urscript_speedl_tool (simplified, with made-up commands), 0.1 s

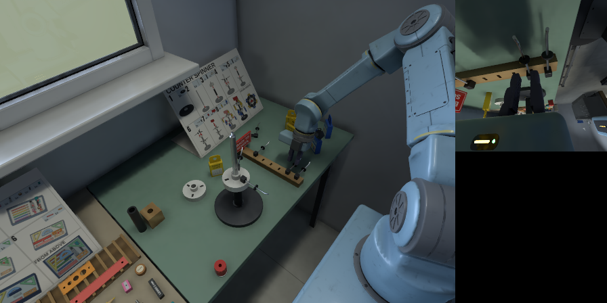R 184 675 646, -19 96 -21, 73 0 -68, 17. Base. Camera 738, -6 69 72, 100 8 0

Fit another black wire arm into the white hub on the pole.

speedl(in_tool([-0.003, 0.000, 0.049, 0.05, 0.02, 0.04]), a=5)
rq_move(195)
set_base([0.000, 0.000, 0.00])
